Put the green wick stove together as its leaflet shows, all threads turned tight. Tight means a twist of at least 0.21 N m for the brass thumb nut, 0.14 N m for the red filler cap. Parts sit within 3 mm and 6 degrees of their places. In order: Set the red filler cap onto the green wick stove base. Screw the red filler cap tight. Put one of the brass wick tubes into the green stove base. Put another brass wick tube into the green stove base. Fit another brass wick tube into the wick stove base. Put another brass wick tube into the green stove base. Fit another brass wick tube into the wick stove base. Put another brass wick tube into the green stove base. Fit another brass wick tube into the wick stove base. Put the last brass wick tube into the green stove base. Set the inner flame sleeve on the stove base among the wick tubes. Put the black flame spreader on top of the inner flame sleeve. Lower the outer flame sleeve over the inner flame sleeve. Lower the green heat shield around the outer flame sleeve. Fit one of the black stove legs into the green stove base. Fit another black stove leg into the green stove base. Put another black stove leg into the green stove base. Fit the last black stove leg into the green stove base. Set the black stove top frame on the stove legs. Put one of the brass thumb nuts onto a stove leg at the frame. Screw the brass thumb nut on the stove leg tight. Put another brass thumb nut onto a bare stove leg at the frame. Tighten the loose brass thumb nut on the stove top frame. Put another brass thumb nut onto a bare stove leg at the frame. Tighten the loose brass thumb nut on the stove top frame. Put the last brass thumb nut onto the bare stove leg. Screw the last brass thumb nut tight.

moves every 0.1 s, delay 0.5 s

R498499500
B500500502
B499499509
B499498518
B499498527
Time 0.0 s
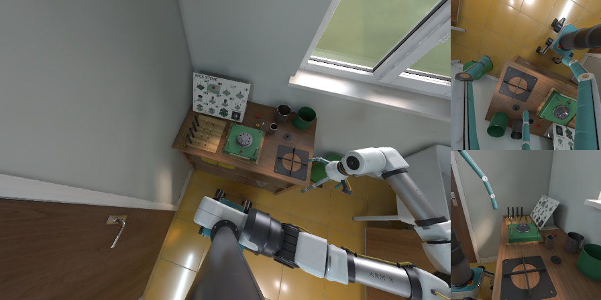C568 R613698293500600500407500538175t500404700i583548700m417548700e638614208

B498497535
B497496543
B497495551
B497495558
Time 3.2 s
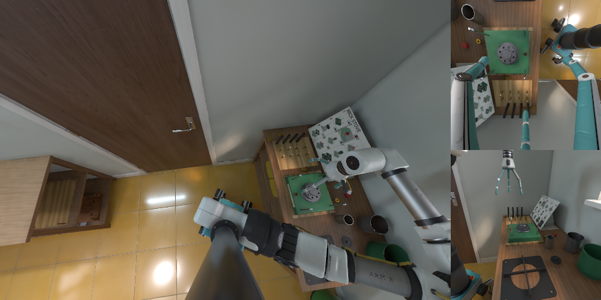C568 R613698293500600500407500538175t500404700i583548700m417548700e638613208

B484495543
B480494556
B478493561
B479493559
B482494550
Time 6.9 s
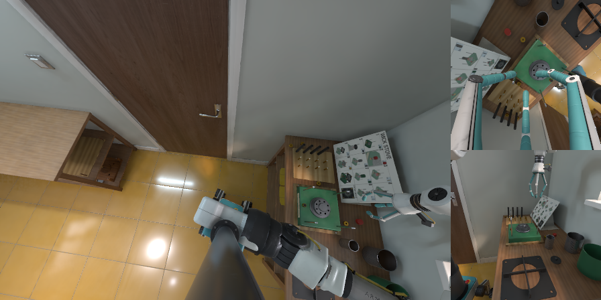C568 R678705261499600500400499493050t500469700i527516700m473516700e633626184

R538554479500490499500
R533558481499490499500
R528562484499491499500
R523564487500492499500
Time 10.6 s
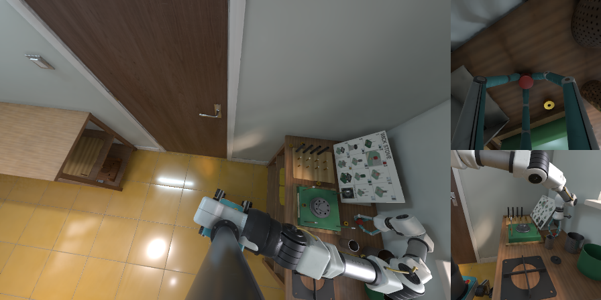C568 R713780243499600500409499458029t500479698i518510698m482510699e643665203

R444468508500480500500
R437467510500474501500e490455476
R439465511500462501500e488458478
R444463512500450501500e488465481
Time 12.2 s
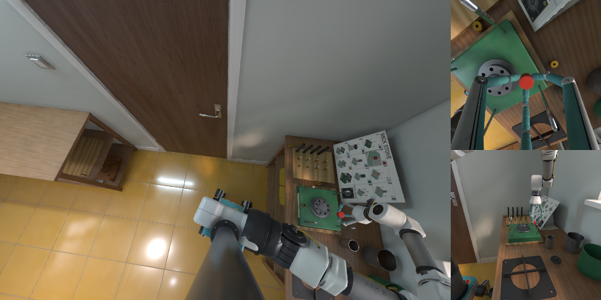C568 R665751254500600500551500414028t500480698i518510698m482511699e634629185

R462496513500436501500
R460497513500436500500
R458498513500436500500
R457500513500437500500
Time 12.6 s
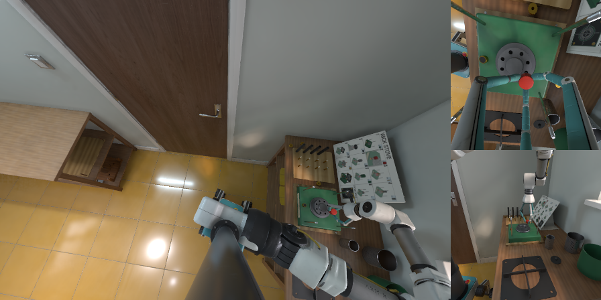C568 R654749258501600500595500468028t500480698i518510698m482511699e633629184

R456506513500439500500
R458512512500443500500
R468517509500456500500
R480519505500472500500
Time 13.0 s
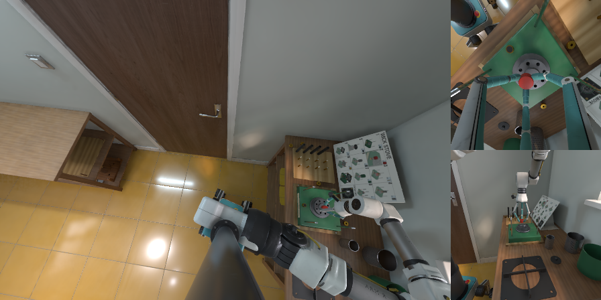C568 R642748262500600500593500537028t500480698i518510698m482511699e634630185

R491514502500486500500
R496508500
hold
hold
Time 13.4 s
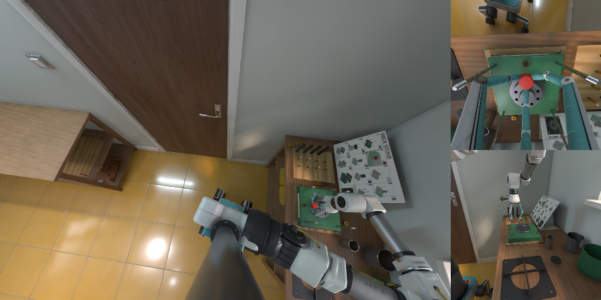C568 R630750265500600501558500582028t500480698i518510698m482511699e636633187

hold
hold
hold
hold
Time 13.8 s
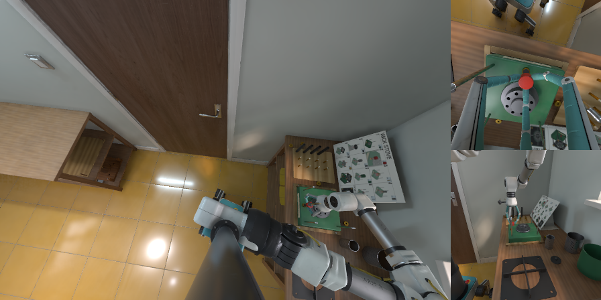C568 R627755266500600500542500591028t500480698i518510698m482511699e638637190

R498500500
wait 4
R495505499
R491512499
R491518499
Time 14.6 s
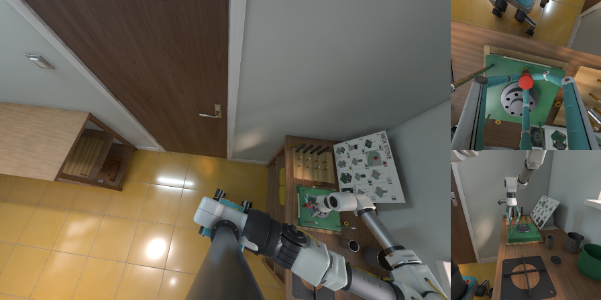C568 R627756266500600500542500591028t500480698i518510698m482511699e638638190

R493520499
R496518499
R498515499
hold
R498504500
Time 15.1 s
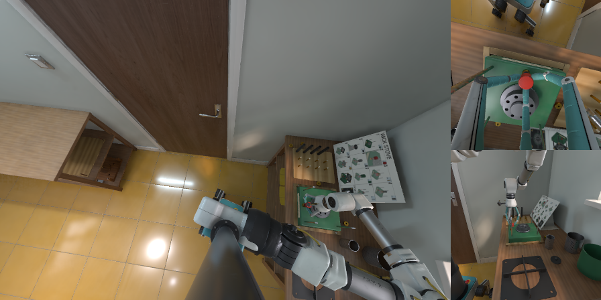C568 R626758266500600500542500591028t500480698i518510698m482511699e639639190

hold
hold
R498500500500523500500i478488492m521486491
R498500500500546500500t500516495i477488491m523485491
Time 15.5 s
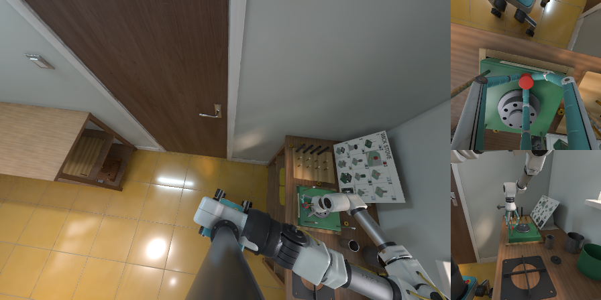C568 R625764266500600500542500591028t500480698i518510698m482511699e640642192

R498500500500565500500i476488491
R498500500500573500500
R498500500500576500500
R498500500500577500500
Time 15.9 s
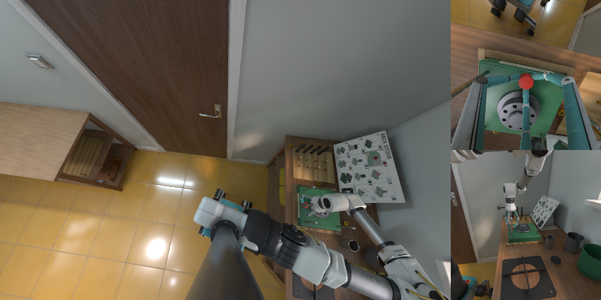C568 R625764266500600500543500590027t500481698i518510699m483511699e640643193

R499500500500577500500e499504496
R499500500500577500500
R499500500500577500500
R499500499500577500500
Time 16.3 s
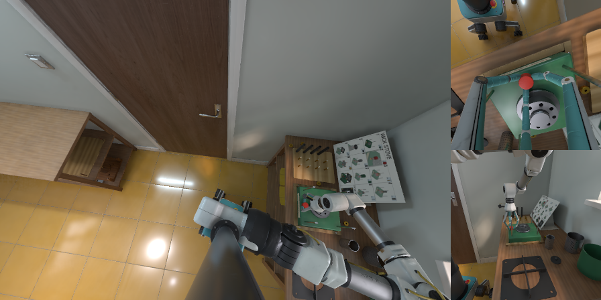C568 R625765266500600500594500535027t500480698i518510698m483510699e640643193

R499500499500577500500
R499500499500576500500
R499500499500577500500
R499500499500577499500
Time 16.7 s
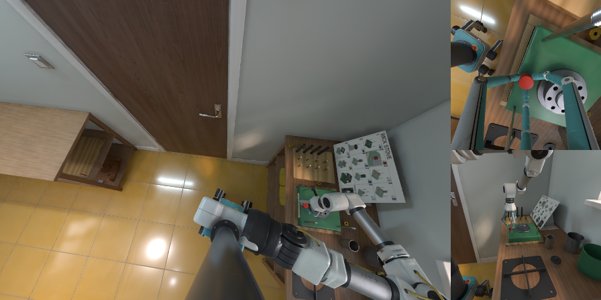C568 R625764266500600500593500463027t500480698i518510698m483510699e640644192

R499500499500577499500
R499500499500577499500
R499500499500577500500
R499500499500577500500
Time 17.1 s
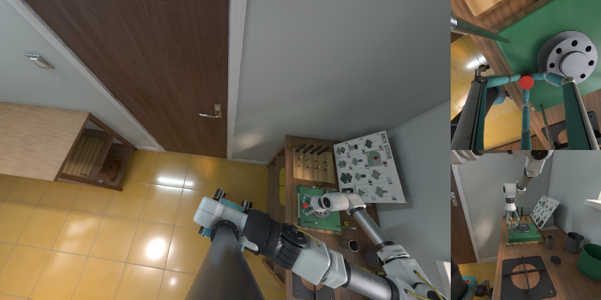C568 R625764266500600500525500403027t500480698i518510698m483510699e640645192

R499500499500577500500
R499500499500577500500
R499500499500577500500
R499500499500577500500
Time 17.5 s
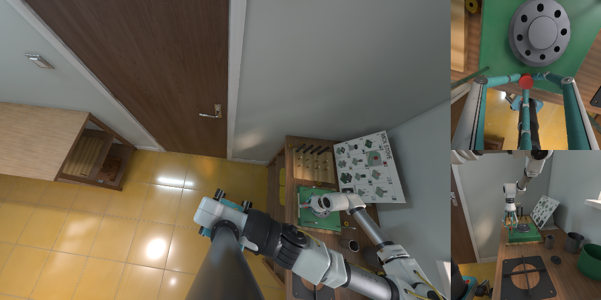C568 R625764266500600500454500411027t500480698i518510698m483510699e640645192

R498500499500576500500
R498500499500576500500
R498500499500577500500
R498500499500573500500t500513496i482491494m517489494
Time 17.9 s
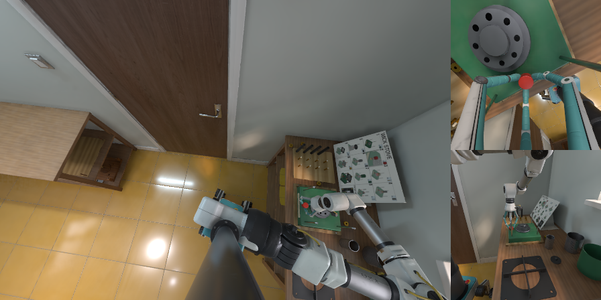C568 R625764266500600500403500475027t500480698i518510698m482510699e640645192

R499500499500554500500t500504499i494497498m506496498
Rt500499500i501500500m499500500
Rt500499500i501501500m499500500
R499500500500505500500t500498500i501501500m499500500
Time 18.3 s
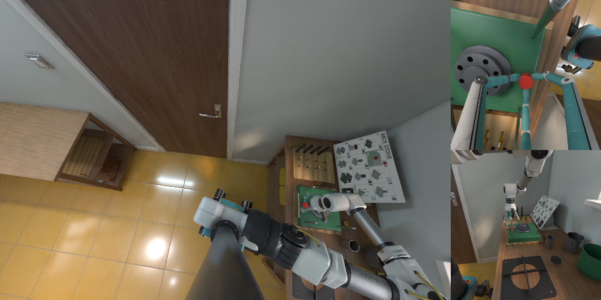C568 R625765266500600500416500554027t500480698i517510698m482510699e640644192

Rt500498500i501501500m499500500
Rt500496500i503502500m496502500
Rt500496500i504502500m496502500
Rt500496501
